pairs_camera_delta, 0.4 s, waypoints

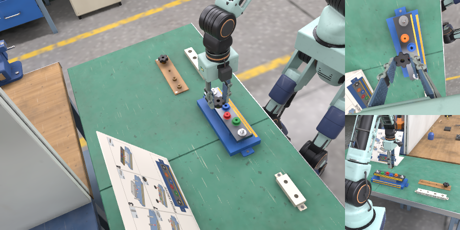R 143 -50 917, 13 61 78, 92 -38 14, 38. Camera 841, -13 -61 -78

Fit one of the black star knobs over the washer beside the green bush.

position x=+49 y=+54 z=-64 rotation rx=-0.2 ry=+0.2 rz=-0.2 grip=-9
